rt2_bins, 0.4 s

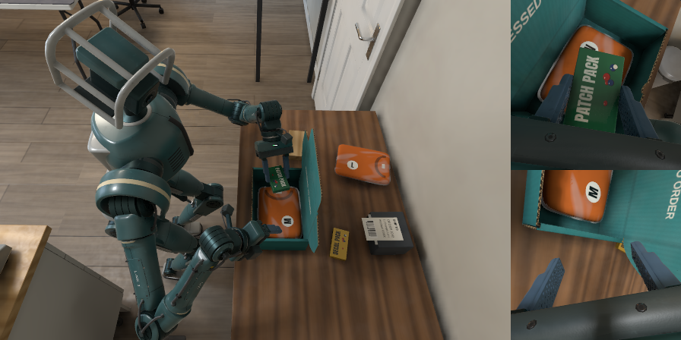R 397 -285 157, 57 32 -75, 65 38 66, 80. L 438 -68 144, 14 -64 -75, -96 -26 4, 54. Base. Camera 355 -583 959, 1 55 -83, 100 0 1

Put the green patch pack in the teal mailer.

0 128 128 128 128 128 128 69 134 61 110 131 124 110 154 128 128 128
